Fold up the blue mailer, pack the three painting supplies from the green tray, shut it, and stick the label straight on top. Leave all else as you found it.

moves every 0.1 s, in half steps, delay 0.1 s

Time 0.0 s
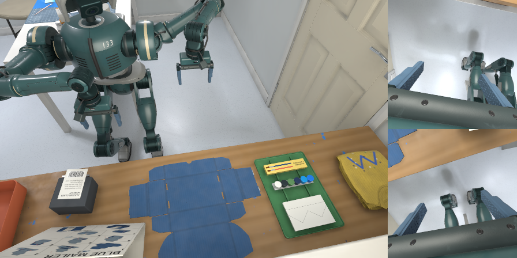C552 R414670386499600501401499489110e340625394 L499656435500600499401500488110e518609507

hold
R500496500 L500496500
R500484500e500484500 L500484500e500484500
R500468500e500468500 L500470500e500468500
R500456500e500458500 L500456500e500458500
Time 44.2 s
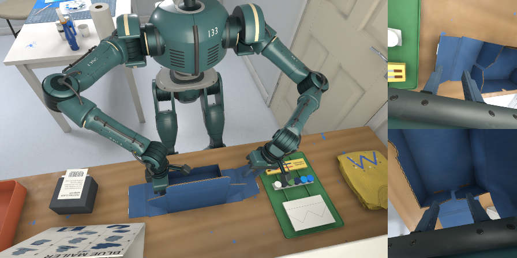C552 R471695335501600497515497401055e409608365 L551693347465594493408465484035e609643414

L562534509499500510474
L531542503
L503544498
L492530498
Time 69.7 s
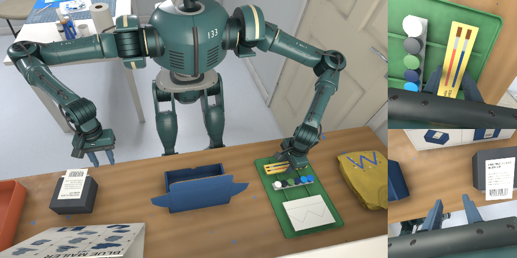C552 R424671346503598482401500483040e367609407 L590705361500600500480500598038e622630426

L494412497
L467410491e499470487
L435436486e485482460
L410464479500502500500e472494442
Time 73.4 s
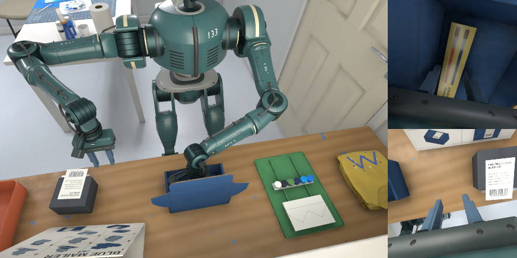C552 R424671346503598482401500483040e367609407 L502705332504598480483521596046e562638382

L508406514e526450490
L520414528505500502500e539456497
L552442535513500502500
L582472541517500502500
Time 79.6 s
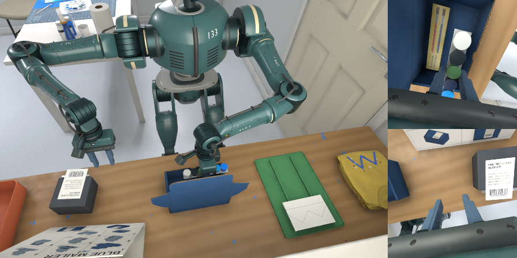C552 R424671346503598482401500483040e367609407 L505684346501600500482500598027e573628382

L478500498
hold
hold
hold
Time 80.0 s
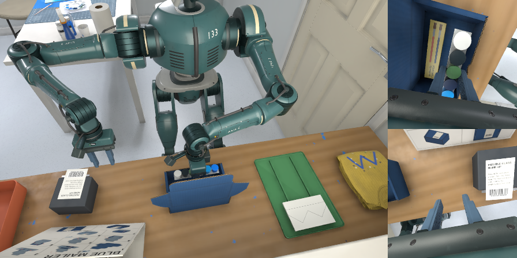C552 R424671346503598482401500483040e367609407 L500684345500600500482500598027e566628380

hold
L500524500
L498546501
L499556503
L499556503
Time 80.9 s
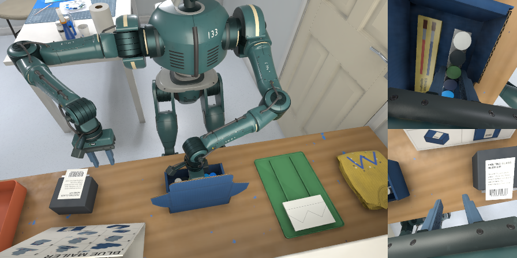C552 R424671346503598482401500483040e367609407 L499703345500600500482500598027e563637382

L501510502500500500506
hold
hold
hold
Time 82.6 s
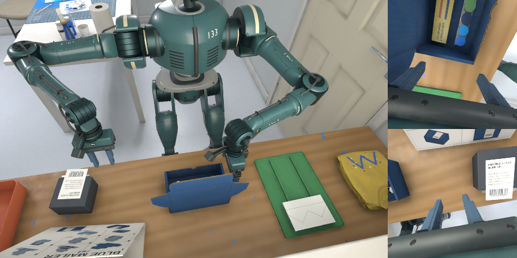C552 R424671346503598482401500483040e367609407 L532683348500600500483500598108e594627391

L604502506501500493500
L606504505501500493500e552486544
L604504497502500492500e546482541
L601502485502498492500
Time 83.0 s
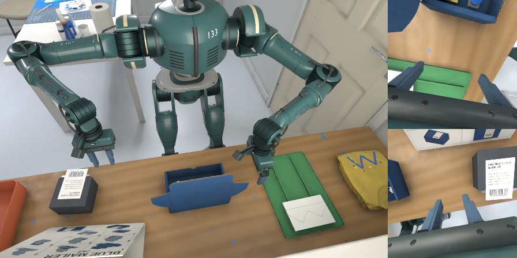C552 R424671346503598482401500483040e367609407 L555684350505600501483500598110e607625401

L591502461501498493500
L581500439501500493500
L575500429501500493500
L573500425501500493500
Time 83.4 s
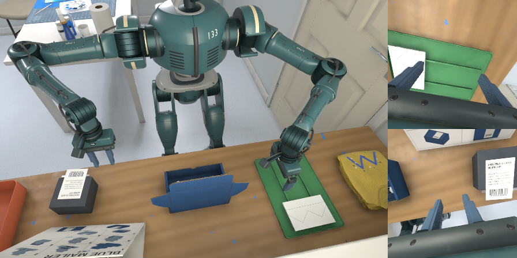C552 R424671346503598482401500483040e367609407 L573684344509600501482500598110e610623405

L571500422501500493500
L569498423501500493500
L565498427501500493500
L561498432501500493500
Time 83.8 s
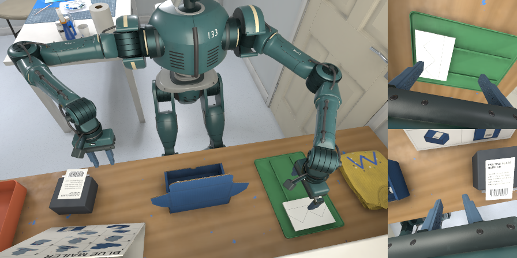C552 R424671346503598482401500483040e367609407 L591684326514599503482499598110e602623397

L542500452
L517500477498500497500
hold
hold
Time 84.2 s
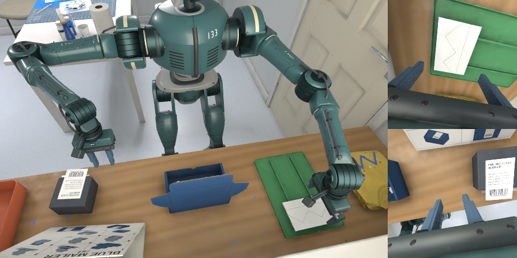C552 R424671346503598482401500483040e367609407 L601684317516599504482499598110e592623389

L496504497498500501500
L476524495498498508500
L457546492496498518500
L446558489496498523500
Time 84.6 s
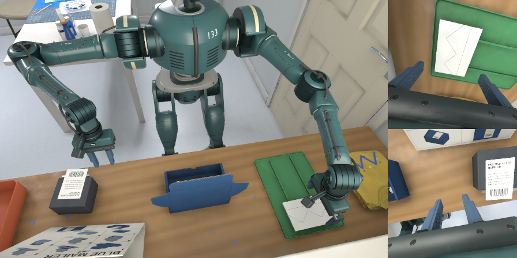C552 R424671346503598482401500483040e367609407 L599686316514599503481500598110e591624389

L449556490496498523500
L468550495
L490544499
L500540500498500501500
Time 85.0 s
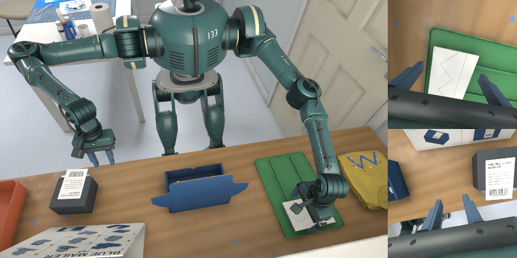C552 R424671346503598482401500483040e367609407 L589697314500600501480499598110e587631388

L500536500
L500522500
hold
hold
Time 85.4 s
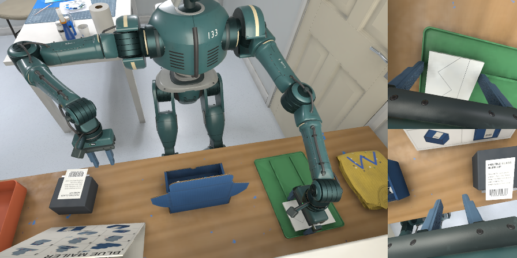C552 R424671346503598482401500483040e367609407 L589705314500600500480500598110e584634387

L502500499500500500476
hold
hold
hold
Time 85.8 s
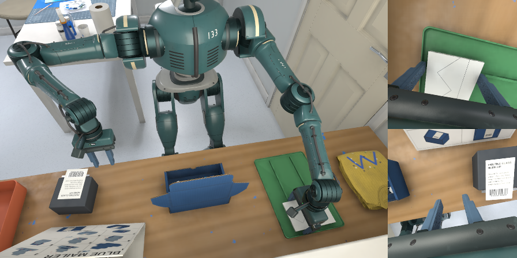C552 R424671346503598482401500483040e367609407 L589705314500600500480500598100e583634387

hold
hold
L500452500e526470506
L497410504e550448511
L487412526e567458527
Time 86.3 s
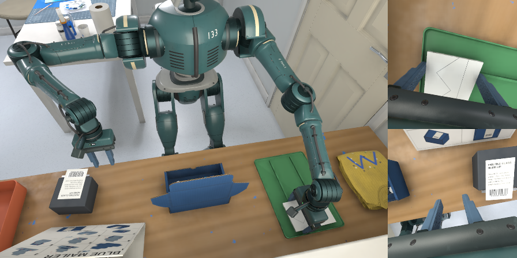C552 R424671346503598483401500483040e367609407 L589701314500600500480500598099e585632388

L472442548e572476540
L462460564
L453476584
L445484595
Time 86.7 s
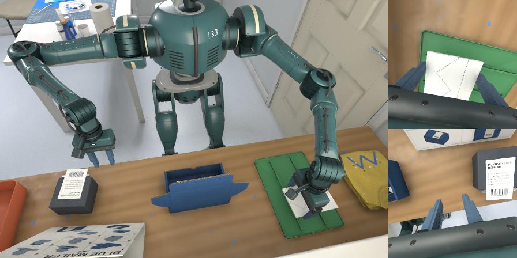C552 R424671346503598483401500483040e367609407 L584687323501600499480501598099e600625396

L442488598501502502500
L437490592
L427490579e518496520
L412492556e492496490
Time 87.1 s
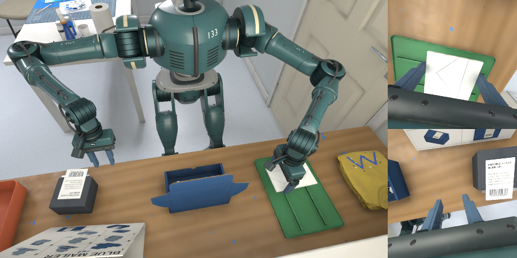C552 R424671346503598482401500483040e367609407 L571684343501600499481501598099e611625406

L399496524503502501500e465504462
L389500502e444508444
L386500492e437510444
L388500491499500503500e431510447
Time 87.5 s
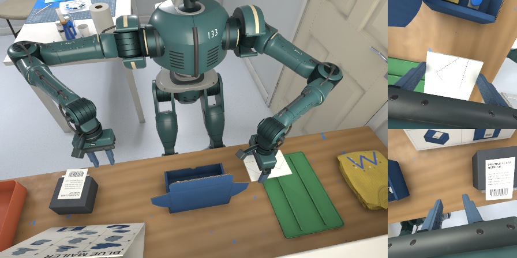C552 R424671346503598482401500483040e367609407 L553683350501600500482500598099e605626400

L388502491e426508449
L388502487498502505500e421504452
L387502482498502508500e420508460
L389502482497500511500
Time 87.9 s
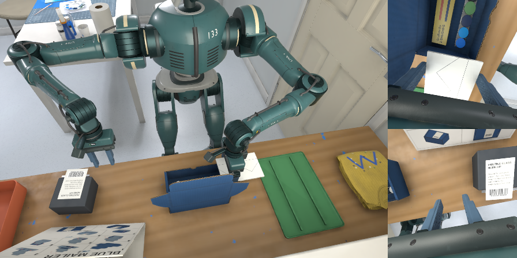C552 R424671346503598482401500483040e367609407 L526683347499600500482499598099e589627388

L388504480497500511500
L388502480497500511500
L386502481499500510500
L413502484498500508500
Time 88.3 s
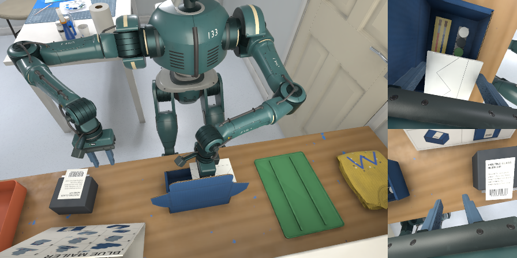C552 R424671346503598482401500483040e367609407 L501684342491600499483500598099e571630382

L459502493
L492500498
hold
hold
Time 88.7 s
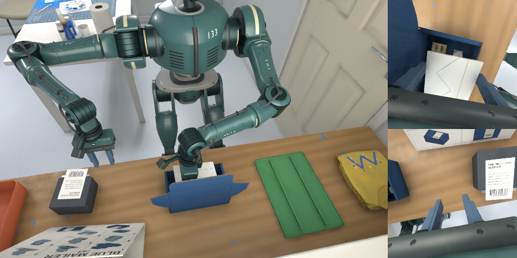C552 R424671346503598482401500483040e367609407 L490684340488599498482500598099e561631380

L506518483
L509540467
L505556476
L501558493e489520504
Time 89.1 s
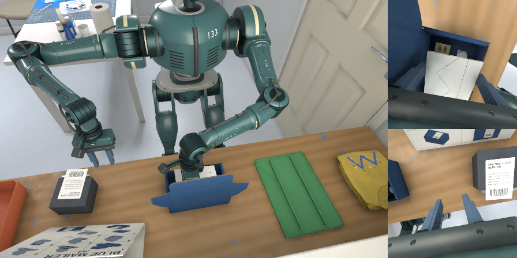C552 R424671346503598482401500483040e367609407 L491687338488599498482500598099e560632380

L500544500
L500526500500500500510
L500512500500500500505
hold
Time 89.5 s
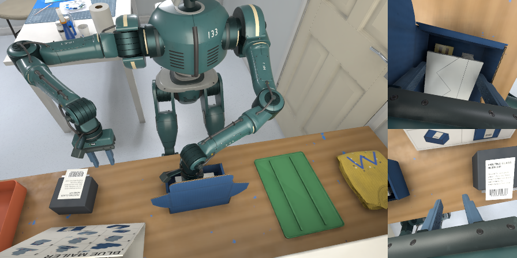C552 R424671346503598482401500483040e367609407 L491698336488599498482500598102e558636381

hold
hold
hold
R522496490522516486500 L500464500
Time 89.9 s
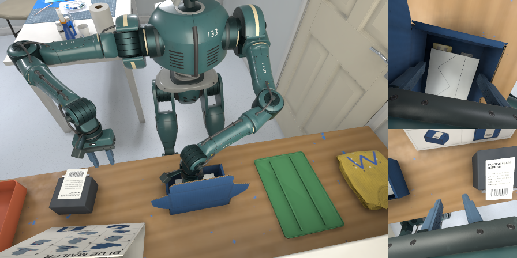C552 R424671346503598482401500483040e367609407 L491698336488599498482500598104e558636381

R544490480544530469500 L505430504500500500460
R555484472552536462500 L524422519499500503460
R555482472550538463500 L546432538500500509460
R558480472550538463500 L574444539499500514460e614488524
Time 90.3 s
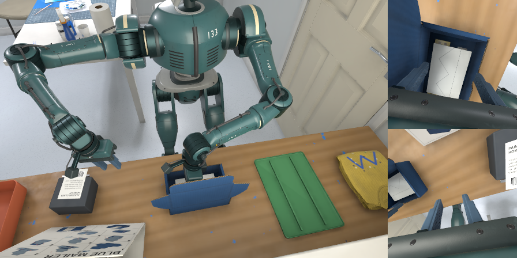C552 R433669342523597510403522509040e373605397 L494685339486599497483500598088e563632381

R558480472552536462500 L596454529498500517460e623490537
R556478469552536462500 L604460522499500519466e621494549
R555476467550536463500 L603460521499500519500
R554476465550538463500 L605460515498500522500
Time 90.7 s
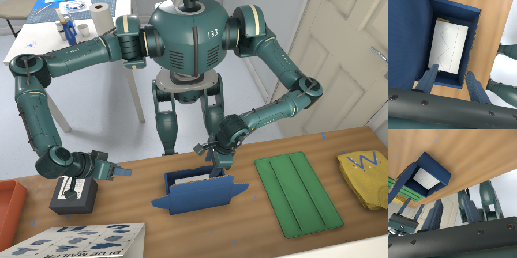C552 R445664335554577534419536546040e382605384 L514675345473596495483500598052e588629388

R554474465550538463500e529550466 L602462503497500524500
R553474464551538465500e525568475 L588468469499500530500e548504542
R551476460551536465500e524572482 L570472432499500539500e530510534
R550476458550538463500e522570486 L559474408497498545500
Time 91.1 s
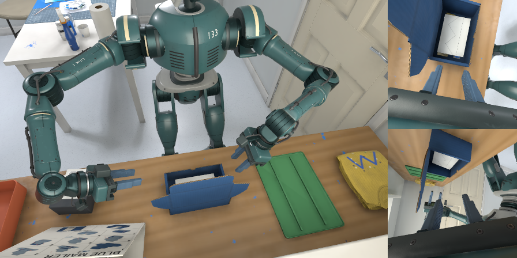C552 R457658328581545539446529579040e389615377 L534666342454589493483499599040e606630402

R552474457550538463500e516576500 L552478407496498541500
R551472456550538463500e515586510 L530486442496500525500
R543476458547534465500e516588516
R524484473529522477500e510558515 L499500498
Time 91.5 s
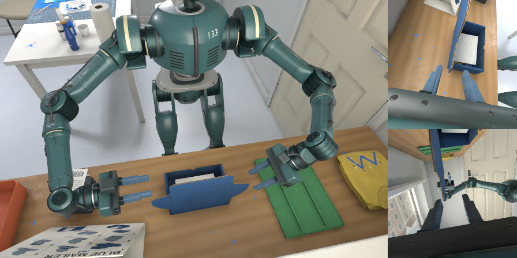C552 R469653318597508524476504597040e393632376 L544662327434574491483497599040e606633402

Re503518505 L498502501500500500500
R501498497502502499500
hold
hold
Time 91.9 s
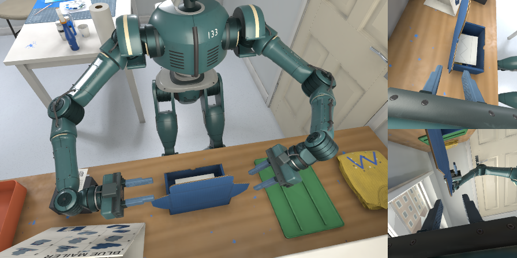C552 R471652316598500517483497598040e394639378 L543662327434574491483497599040e605633402

R520500503497500499500 L483520498497498499500
R540500505e512518498 L466540496
R548500508497498499500e518526499 L459548496497498499500
R547500506497498499500e521526497 L462542494496498500460
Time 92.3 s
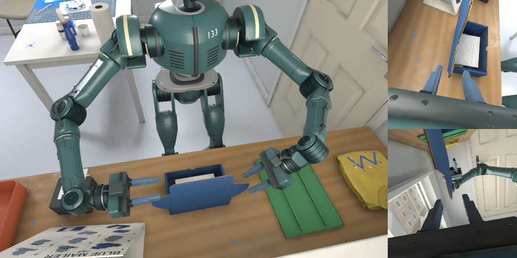C552 R476652317598500517483498598040e396641377 L539668327434574489482499598040e604635402

R547498506e521524497 L476526497
R542500506497500499460e520522498
R527500503e512512498
Re504504500
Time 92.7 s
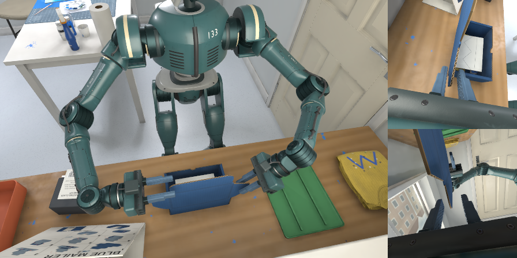C552 R485652318598500518482500598036e400646377 L535672326434574487481500598021e602638401

R500500500
L500500500
hold
R499500503493500499500
